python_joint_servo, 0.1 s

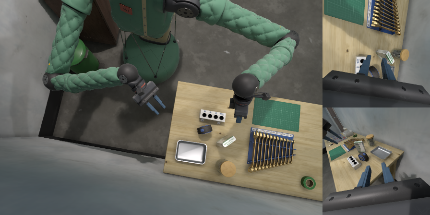R joints 64 17 -64 129 -145 68 41, 590 239 167, 48 78 -40, 86 -52 2, 31. L joints -7 75 33 133 64 -108 -62, 538 593 173, 40 32 -86, 91 -5 41, 31. Torso joints 467. Camera 693 275 1002, -13 -4 -99, -24 97 0
right.servo_j([1.118, 0.289, -1.120, 2.244, -2.531, 1.186, 0.716])
right.gripper.move(0.031)
left.servo_j([-0.126, 1.313, 0.573, 2.324, 1.114, -1.887, -1.090])
left.gripper.move(0.031)
torso.move(0.467)

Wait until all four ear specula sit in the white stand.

right.servo_j([1.118, 0.289, -1.119, 2.243, -2.529, 1.186, 0.715])
left.servo_j([-0.167, 1.286, 0.662, 2.330, 1.062, -1.859, -1.149])
